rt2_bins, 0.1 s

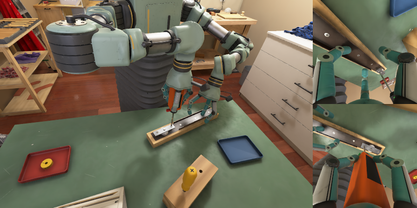R 402 -164 182, 0 -3 -100, -28 -96 3, 40, tips 0 -25 145, 22 18 145, -29 10 145. L 440 -19 64, 10 -41 -91, 94 -25 21, 76, tips 0 46 146, 40 -23 146, -40 -23 147. Base. Camera 680 -503 558, -56 49 -66, 63 78 4

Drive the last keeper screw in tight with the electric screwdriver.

0 128 128 130 128 128 128 210 128 128 128 128 128 128 128 128 128 128 128 128 128 128 128 95 128 128 128 128 128 128 128 128 128 128 128 128
